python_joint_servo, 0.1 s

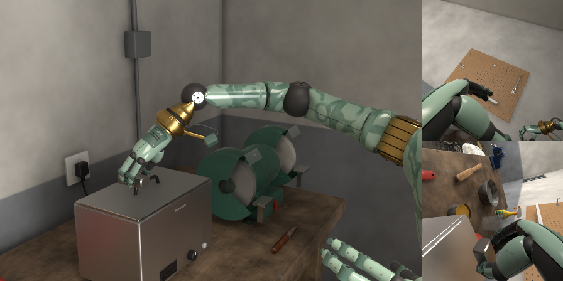R joints 116 62 64 65 -71 -46 -53, 527 -395 243, 32 -38 -87, 76 65 0, 23, tips 13 20 104, 18 55 105, 4 56 105. L joints 120 79 21 142 83 -48 -130, 317 82 309, 9 -99 5, -90 -11 -43, 81, tips 13 10 103, 18 -89 104, 3 -89 105. Torso joints 791. Camera 589 469 572, -23 -93 -28, -97 24 0
right.servo_j([2.017, 1.082, 1.112, 1.135, -1.241, -0.803, -0.928])
right.gripper.move(0.023)
right.move_thumb(0.013, 0.020, 0.104)
right.move_index(0.018, 0.055, 0.105)
right.move_middle(0.004, 0.056, 0.105)
left.servo_j([2.089, 1.373, 0.374, 2.482, 1.446, -0.845, -2.270])
left.gripper.move(0.081)
left.move_thumb(0.013, 0.010, 0.103)
left.move_index(0.018, -0.089, 0.104)
left.move_middle(0.003, -0.089, 0.105)
torso.move(0.791)

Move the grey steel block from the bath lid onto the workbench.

right.servo_j([2.018, 1.106, 1.134, 1.175, -1.281, -0.815, -0.898])
right.gripper.move(0.008)
right.move_thumb(0.014, 0.040, 0.098)
right.move_index(0.017, 0.042, 0.101)
right.move_middle(0.004, 0.049, 0.102)
left.servo_j([2.090, 1.376, 0.373, 2.484, 1.444, -0.843, -2.270])
